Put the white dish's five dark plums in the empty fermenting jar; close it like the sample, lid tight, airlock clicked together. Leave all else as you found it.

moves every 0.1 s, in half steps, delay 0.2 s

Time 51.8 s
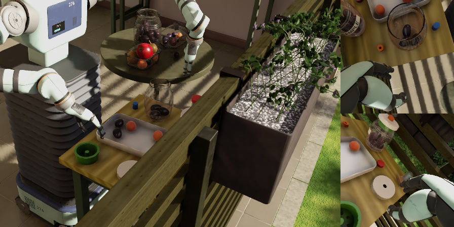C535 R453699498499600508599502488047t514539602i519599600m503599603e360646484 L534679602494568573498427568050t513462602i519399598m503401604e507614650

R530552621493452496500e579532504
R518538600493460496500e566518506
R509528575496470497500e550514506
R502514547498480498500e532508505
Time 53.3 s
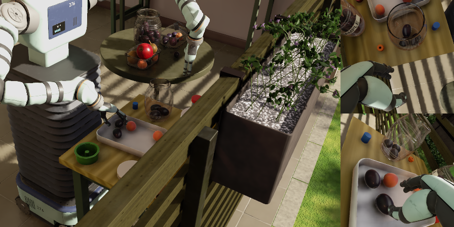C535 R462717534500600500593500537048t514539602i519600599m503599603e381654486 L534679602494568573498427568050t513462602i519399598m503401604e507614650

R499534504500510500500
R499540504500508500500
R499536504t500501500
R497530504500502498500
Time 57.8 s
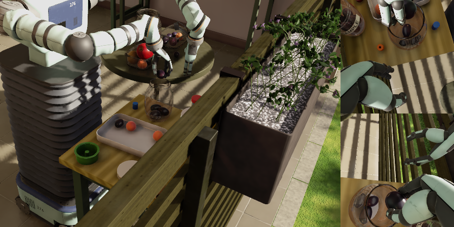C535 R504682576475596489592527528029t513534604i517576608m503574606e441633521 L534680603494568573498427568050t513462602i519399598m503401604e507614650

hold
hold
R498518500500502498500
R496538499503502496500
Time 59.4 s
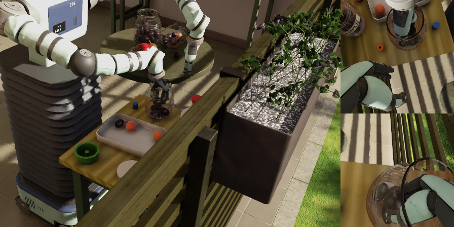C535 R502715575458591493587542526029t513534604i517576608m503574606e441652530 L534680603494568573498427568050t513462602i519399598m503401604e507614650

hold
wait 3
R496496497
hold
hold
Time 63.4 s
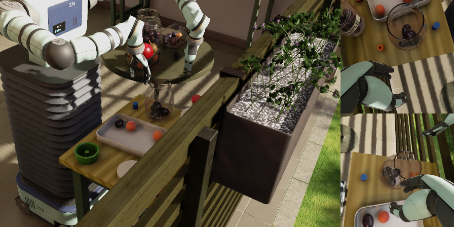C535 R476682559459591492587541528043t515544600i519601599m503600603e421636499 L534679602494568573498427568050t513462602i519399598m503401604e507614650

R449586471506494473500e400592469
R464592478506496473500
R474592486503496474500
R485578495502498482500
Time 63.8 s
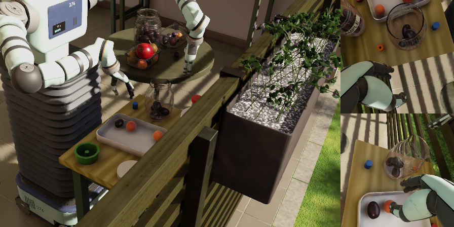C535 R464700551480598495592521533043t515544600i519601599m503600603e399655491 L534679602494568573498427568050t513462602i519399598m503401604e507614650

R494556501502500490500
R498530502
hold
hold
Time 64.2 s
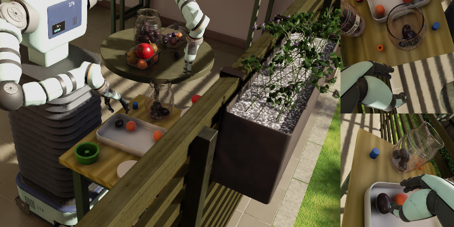C535 R462716550491600497593509534043t515544600i519601599m503600603e391665492 L534679602494568573498427568050t513462602i519399598m503401604e507614650

hold
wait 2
R502498502
hold
hold
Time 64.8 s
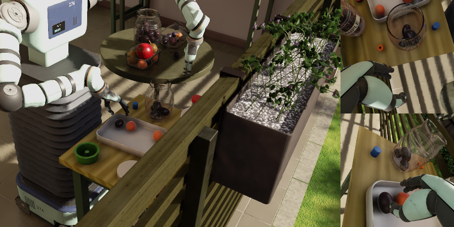C535 R462716550491600497594509534043t515544600i519601599m503600603e391665492 L534679602494568573498427568050t513462602i519399598m503401604e507614650

hold
Rt499494503
Rt498493503
hold
Rt499496501
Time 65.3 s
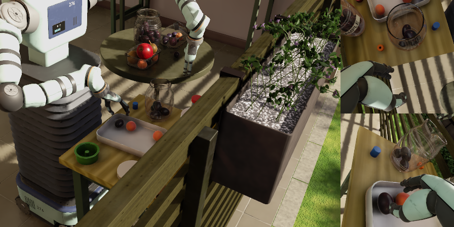C535 R463716550491600497593509534048t514540602i519601599m503600603e391665492 L534679602494568573498427568050t513462602i519399598m503401604e507614650

hold
hold
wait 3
R497518504500506498500t500501499
R495538505500514498500
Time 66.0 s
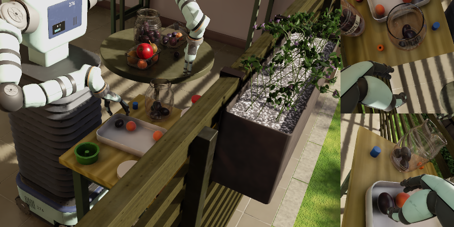C535 R463716550491600497593509534051t513536603i519601599m503600603e391665492 L534679602494568573498427568050t513462602i519399598m503401604e507614650

R495538503498512500500
R498532502498506500500t500501500
R504524503
R507516504
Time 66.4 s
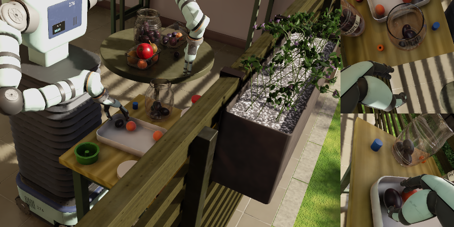C535 R462725551492600498596509527050t513537602i519601599m503600603e389671495 L534679602494568573498427568050t513462602i519399598m503401604e507614650

R507514504
R507512504
R505504503
hold
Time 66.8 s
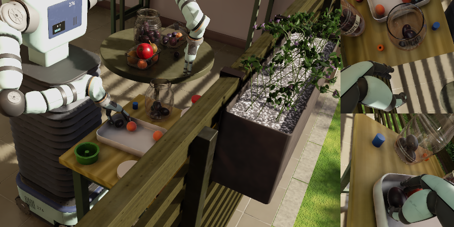C535 R464729551492600498596509527050t513538603i519601599m503600603e390673497 L534679602494568573498427568050t513462602i519399598m503401604e507614650

hold
R498498502
hold
Rt501503499i499494503m500491502
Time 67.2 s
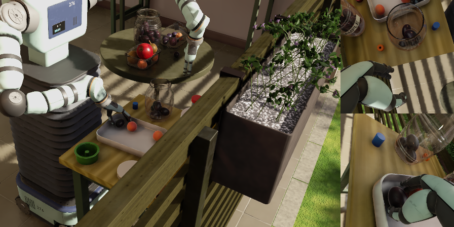C535 R465729551492600497596509527050t513538603i519601599m503600603e390674497 L534679602494568573498427568050t513462602i519399598m503401604e507614650

Ri499492504
Ri500492504m500491502
Ri500491503m500491501
Ri500491503m500491501
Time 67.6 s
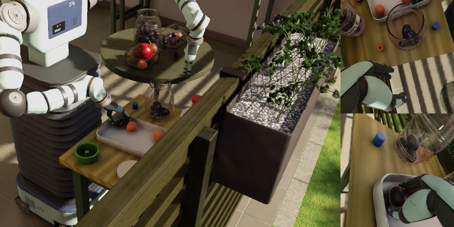C535 R464729551492600497596509527040t514540602i519594602m503591605e390674497 L534679602494568573498427568050t513462602i519399598m503401604e507614650

Rt500501499i500491503m500491501
Rt500500499i500491502m500491500
Rt500500499i500491502m500491500
Rt500502499m501491500
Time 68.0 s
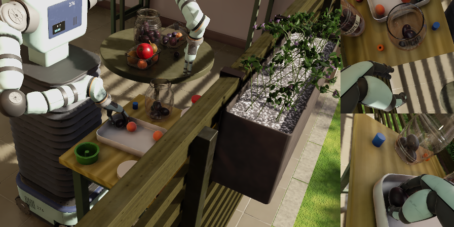C535 R465729551492600498596509527033t514538602i519585605m503581606e390674497 L534679602494568573498427568050t513462602i519399598m503401604e507614650

Rt501506497m501491499
Rt501509497m501491500
Ri500496501m501492499
hold
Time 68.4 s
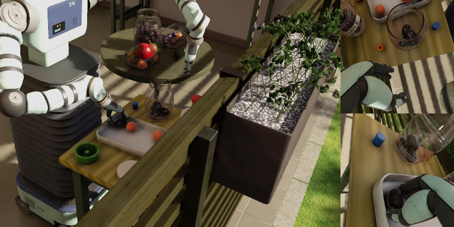C535 R464729551492600497596509527030t514536603i519581606m504576606e390674497 L534679602494568573498427568050t513462602i519399598m503401604e507614650

R498490500
R498470500
R500448502
R503432505500500502500
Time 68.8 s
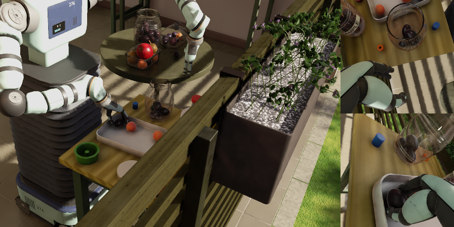C535 R464726551492600497596509527030t514536603i519580606m504576606e391672497 L534679602494568573498427568050t513462602i519399598m503401604e507614650

R507420508499500506500
R516406512496500507500
R529400518496498507500
R543404527496498507500
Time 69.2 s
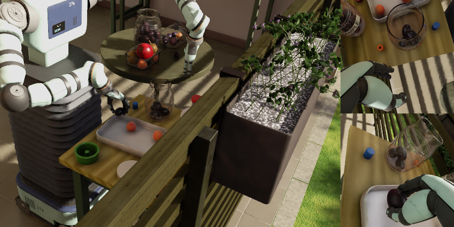C535 R466709552489599496596512527030t514536603i519580606m504576606e398663494 L534679602494568573498427568050t513462602i519399598m503401604e507614650

R554412536496500507500
R565422542496500507500
R572432546496498507500
R578442549497498505500
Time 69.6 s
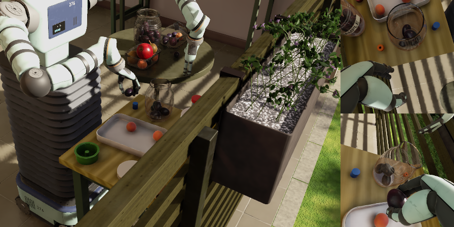C535 R478691559483598493595519527030t514536603i519580606m504576606e417649498 L534679602494568573498427568050t513462602i519399598m503401604e507614650

R580450549497500505500
R580456549497500505500
R574470546497498505500
R552502533497498504500
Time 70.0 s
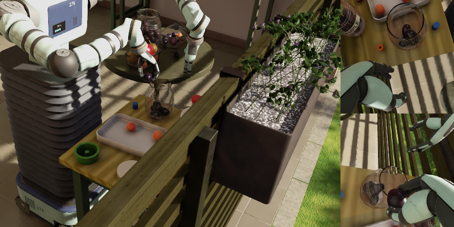C535 R496680570477597490593525527030t514536603i519580606m504576606e435639513 L534679602494568573498427568050t513462602i519399598m503401604e507614650

R527522518498500502500
R509518504
hold
hold
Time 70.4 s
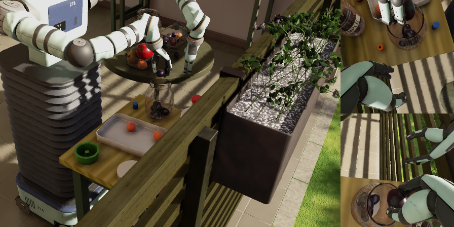C535 R504682575474596488592529527030t514536603i519580606m504576606e441639522 L534680603494568573498427568050t513462602i519399598m503401604e507614650

hold
hold
hold
hold
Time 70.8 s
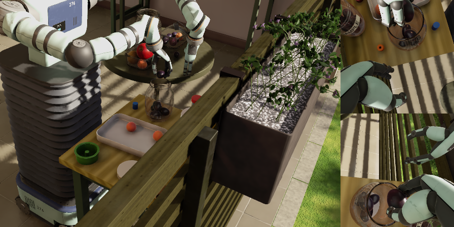C535 R504682575474596488592528527030t514536603i519580606m504576606e440639522 L534679603494568573498427568050t513462602i519399598m503401604e507614650

hold
R496514499
R494532499
R494540499502500502500
R496540499
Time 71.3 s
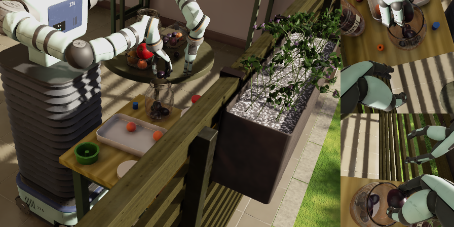C535 R504685575474596488592528527030t514536603i519580606m504576606e440642522 L534679603494568573498427568050t513462602i519399598m503401604e507614650

R496538499502500502500
R496540499502502502500
R494542501503502507500
R494546501502502509500
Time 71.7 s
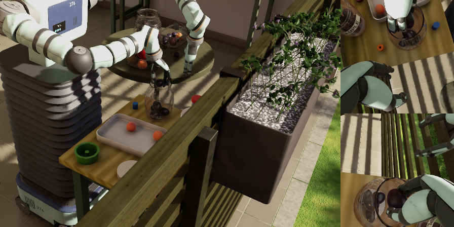C535 R503694575472595490592530527030t514536603i519580606m504576606e439647523 L534679603494568573498427568050t513462602i519399598m503401604e507614650

R496548499502502511500m499499499
R498548500501502513500
R498544500502502511500
R496536501503502507500m500497500
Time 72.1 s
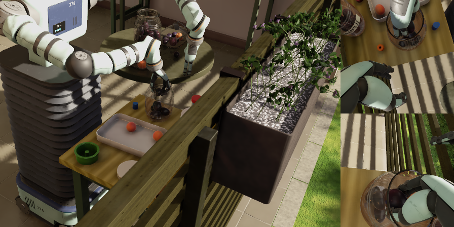C535 R503705575464593492589537526030t514536603i519581606m503577606e439653527 L534679603494568573498427568050t513462602i519399598m503401604e507614650

R496518499
hold
hold
R496496499
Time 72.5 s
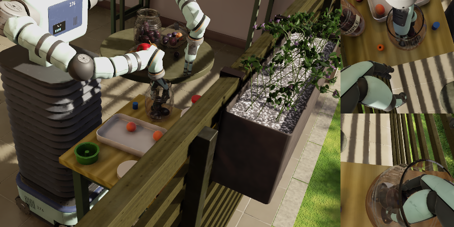C535 R503712575460591493588540526030t514537603i519581606m503577605e439656529 L534679603494568573498427568050t513462602i519399598m503401604e507614650

Rt500505498i500499500m500507500
Rt501508497i501509498m500509500
Rt501510496m500509499
Rt502510496i502508497m500509499
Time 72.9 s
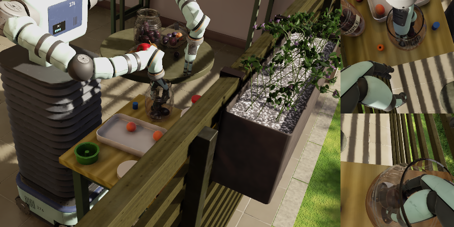C535 R502712575460591493588540526033t514538602i520585605m503583606e439656529 L534679603494568573498427568050t513462602i519399598m503401604e507614650

Ri502508497m500509499
Rt501505498m500507499
Rt501501499i500506497m500506499
Rt500496500i498505497m500505499
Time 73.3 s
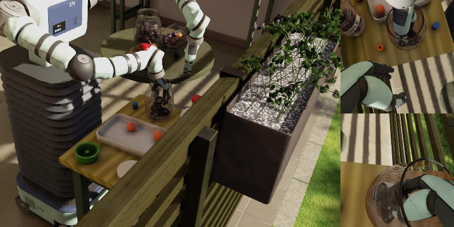C535 R502712575460591493588540526037t515545600i522596601m503594605e439656529 L534679603494568573498427568050t513462602i519399598m503401604e507614650

Rt499495502i499503499
Rt499497502i500503499m500503500
Rt500499501i500502499
hold
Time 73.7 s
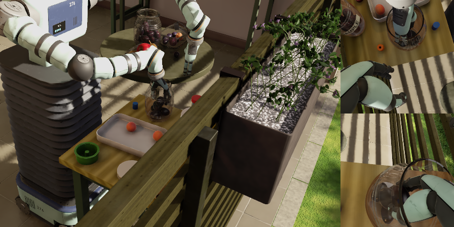C535 R502712575460591493588540526046t514541601i521599600m503599604e439656529 L534679603494568573498427568050t513462602i519399598m503401604e507614650

Ri499501499
Ri499501499m501500500
R496494499
R494480501498500508500i499504498
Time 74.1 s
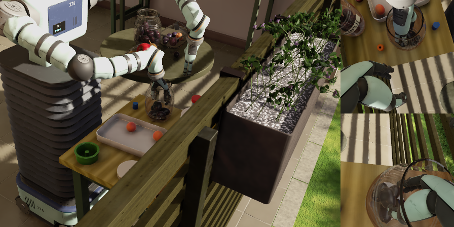C535 R502712575460591493588540526045t515541601i520598600m503600604e439656529 L534679603494568573498427568050t513462602i519399598m503401604e507614650

R492464500499500514500i499504498
R492456500498500518500
R494458499496502520500
R494460501496502518500
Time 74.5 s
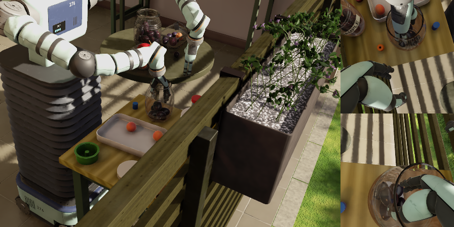C535 R501706575452587492584548525047t515541601i519601599m504600604e441651531 L534679603494568573498427568050t513462602i519399598m503401604e507614650

R496460501498502518500
R496456499496502520500t500499500
R494450499496500520500t500500499
R494442499496500518500t499500500
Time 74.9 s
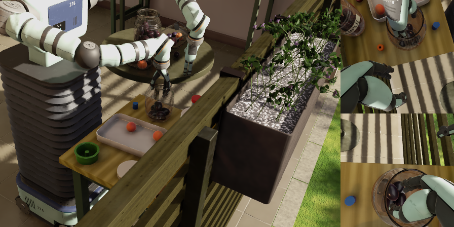C535 R500697575440579491576561522047t515541601i519601598m504600604e445644536 L534679603494568573498427568050t513462602i519399598m503401604e507614650

R494436501496502518500t500500501
R494434499495500515500
R496438499496500511500t500499500
R496460499498500508500t500499500
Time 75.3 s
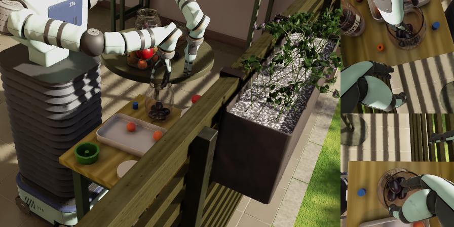C535 R500684575430570489568571520047t514541602i519601598m504600604e448635543 L534679603494568573498427568050t513462602i519399598m503401604e507614650

hold
hold
hold
hold
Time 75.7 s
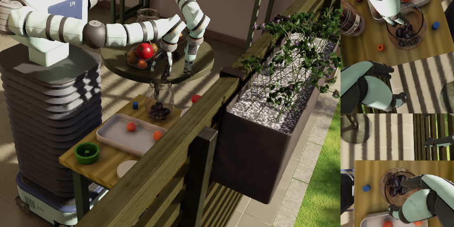C535 R500679575427568488565573520048t514540602i519601598m504600604e449632545 L534679603494568573498427568050t513462602i519399598m503401604e507614650

hold
R492498498
hold
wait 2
R480504479502496492500t498470503i499483507m500484501
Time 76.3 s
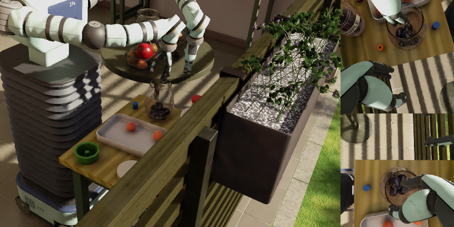C535 R499679575427568488565573520048t514540602i519601598m504600604e449633544 L534679603494568573498427568050t513462602i519399598m503401604e507614650

R460510455503492486500t498469503i499477507m500479501
R444516435504490482500i499480505m500482501
R438520426506488479500t500489500i500485501m500489500
R436522423507486477500i500488500m500488500e428550393
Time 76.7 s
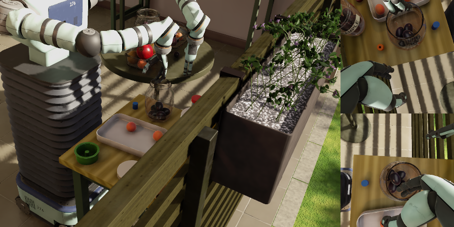C535 R493682567434574485570567524055t512513605i518581605m504581605e443636527 L534680603494568573498427568050t513462602i519399598m503401604e507614650

R436522425506486479500t501504499i500498500m500499500e420554405
R436522425508486479500t501520497i499491500m500496500e411552416
R436524423508486479500t500499500i500498500m500496500e403550427
R434524423506486479500t500507499i500490499m500493499e395548437
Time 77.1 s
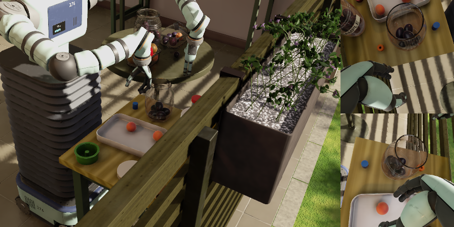C535 R480688550450585484578552536044t513516604i518571606m504574605e425647504 L534679602494568573498427568050t513462602i519399598m503401604e507614650

R434524423506486479500t500489501i500501500m500497500e390546448
R436524423508486479500i500502500e386542458
R438524424510486480500e384538468
R438524426510488482500e382532479
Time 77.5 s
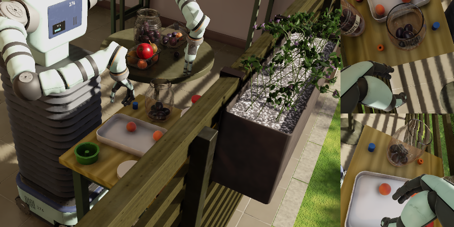C535 R467694533467593485581536547042t513513604i518567605m504569605e400657492 L534679602494568573498427568050t513462602i519399598m503401604e507614650

R438522426510488482500e384526490
R438522426510486480500
R438528426510486480500
R445540433510486480500
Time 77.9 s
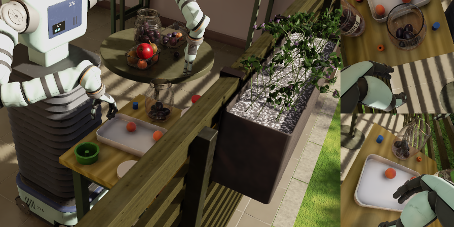C535 R454700516484598492580518557046t513510605i518569605m504569605e373663489 L534679602494568573498427568050t513462602i519399598m503401604e507614650

R454552445510486480500
R472554468509490486500
R488546489504494493500
R498526502501498496500
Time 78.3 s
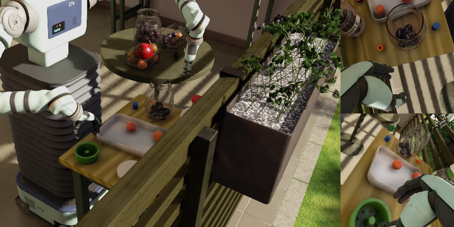C535 R445711504498600500576501565046t513510605i518569605m504569605e357668493 L534679602494568573498427568050t513462602i519399598m503401604e507614650

Re503514507
hold
hold
hold
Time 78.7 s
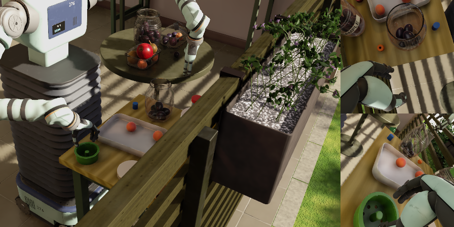C535 R445715504500600500575500566046t513510605i518569605m504569605e357672495 L534679602494568573498427568050t513462602i519399598m503401604e507614650

hold
R502496502
R503496505
hold
hold
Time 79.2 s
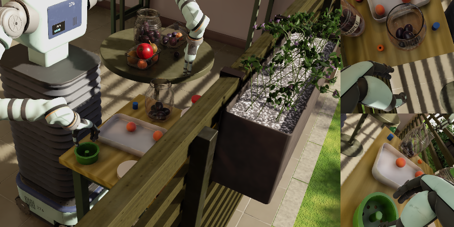C535 R445714504500600500575500566046t513510605i518569605m504569605e357672495 L534679602494568573498427568050t513462602i519399598m503401604e507614650

hold
R498510502t500505500i500496500m500496500
R500524502t500506500i500495500m500495500
R500530502i500495500m500495500
R500532502t500504500i500495500m500495500
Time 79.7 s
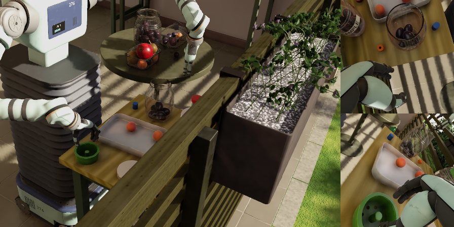C535 R445716504500600500575500566042t513512605i518567605m504567605e357673496 L534679602494568573498427568050t513462602i519399598m503401604e507614650

R498530502t500504500i500495500m500495500
R497524504t500504500i500495500m500495500
R498518502t499504500i500495500m500495500
R500514502t499505500i500495500m500495500
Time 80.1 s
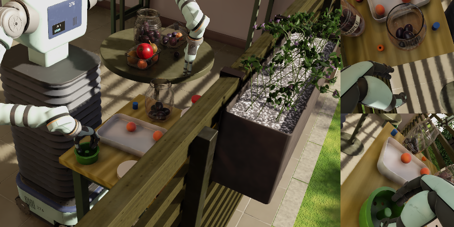C535 R445724504500600500575500566031t513517605i518560605m504560605e358677498 L534679602494568573498427568050t513462602i519399598m503401604e507614650

R500508502t500505500i500495500m500495500
R500500502t500505500i500495500m500495500
Rt500505500i500495500m500495500
Rt500505500i500494500m500495500
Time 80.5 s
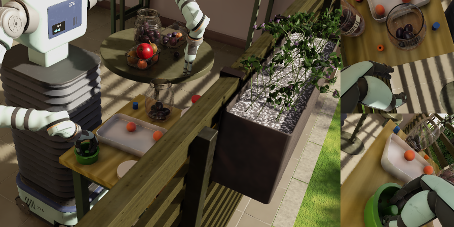C535 R445727504500600500575500566019t513523605i518554605m504554605e358678499 L534679602494568573498427568050t513462602i519399598m503401604e507614650

Rt500505500i500494500m500495500
Rt500501500i500494500m500499500
Rt500504499i500498499m500499499
Rt501509497i500496498m500498498
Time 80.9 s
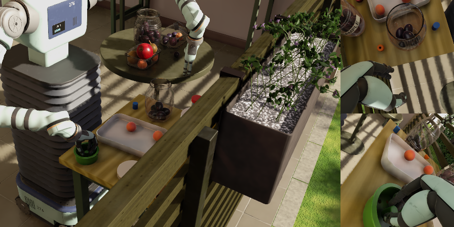C535 R445727504500600500575500566011t513526605i518549606m504550606e358678499 L534679602494568573498427568050t513462602i519399598m503401604e507614650

R498494502t501510497
R500476502500498500500
R501454504i499495498m500497499
R511432517t500507498
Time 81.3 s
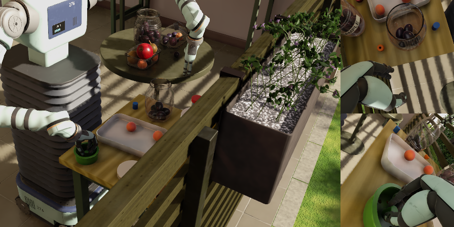C535 R445726504500600500575500566009t513528604i518549606m504550605e358677498 L534679602494568573498427568050t513462602i519399598m503401604e507614650

R521418527500498500500t500508498e523474478
R536420544t500509497i500494498m500496499
R551428560500498500500t501510497i500493498
R559440570500498500500t501511496m500496498
